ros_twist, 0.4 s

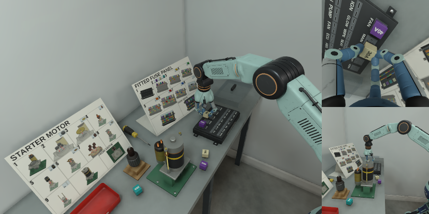R 548 -291 95, 0 -4 -100, 100 -5 0, 14, tips 0 -34 146, 4 3 145, -6 3 144. Base. Camera 224 477 774, 49 -63 -60, -83 -55 -10

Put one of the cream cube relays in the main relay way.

twist: {linear: {x: 0.000, y: -0.001, z: -0.029}, angular: {x: 0.00, y: 0.00, z: 0.00}}
gripper: {position: 0.034}
thumb: {thumb_x: 0.000, thumb_y: 0.000, thumb_z: 0.000}
index: {index_x: 0.000, index_y: 0.000, index_z: 0.000}
middle: {middle_x: 0.000, middle_y: 0.000, middle_z: 0.000}
cmd_vel: {linear: {x: 0.000, y: 0.000}, angular: {z: 0.000}}
